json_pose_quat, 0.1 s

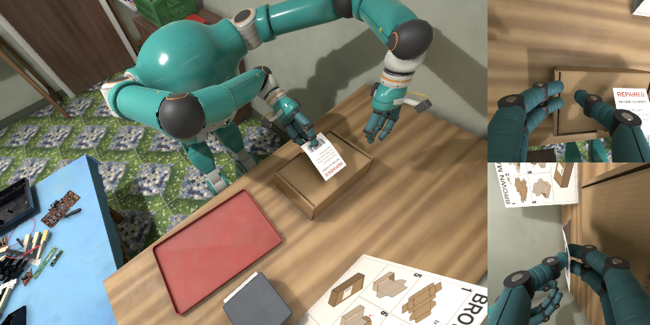R 514 94 993, 91 -3 -42, -42 0 -91, 0, tips 0 -7 145, 12 5 145, -12 4 146. L 613 222 998, 12 -17 -98, -1 -98 17, 13, tips 0 16 146, 12 -14 146, -12 -14 146. Base. Camera 778 -247 1523, -53 25 -81, 61 78 -16
{"right": {"position": [0.514, 0.094, 0.993], "rotation": [0.373, -0.590, 0.602, -0.387], "gripper": 0.000, "thumb": [0.000, -0.007, 0.145], "index": [0.012, 0.005, 0.145], "middle": [-0.012, 0.004, 0.146]}, "left": {"position": [0.613, 0.222, 0.998], "rotation": [0.088, 0.994, -0.001, 0.058], "gripper": 0.013, "thumb": [0.000, 0.016, 0.146], "index": [0.012, -0.014, 0.146], "middle": [-0.012, -0.014, 0.146]}, "base": [0.000, 0.000, 0.000]}

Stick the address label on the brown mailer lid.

{"right": {"position": [0.518, 0.093, 0.967], "rotation": [0.373, -0.590, 0.603, -0.387], "thumb": [0.000, 0.015, 0.131], "index": [0.012, -0.010, 0.137], "middle": [-0.012, -0.016, 0.135]}, "left": {"position": [0.608, 0.174, 0.980], "rotation": [0.028, 0.999, -0.002, 0.028], "index": [0.012, -0.014, 0.147], "middle": [-0.012, -0.015, 0.147]}}
